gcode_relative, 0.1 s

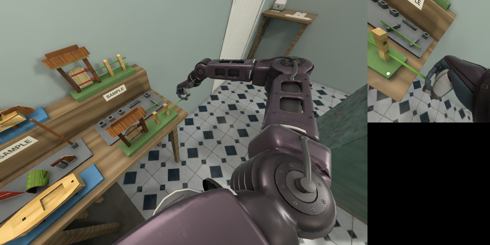R 523 -274 838, -16 14 -98, 94 33 -10, 0, tips 14 31 90, 16 44 92, 6 38 52, -9 35 47, -18 35 43. Base. Camera 114 -41 1285, 50 -30 -81, -51 -86 0

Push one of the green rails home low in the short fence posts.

G91 G1 X-2.5 Y6.9 Z0.4
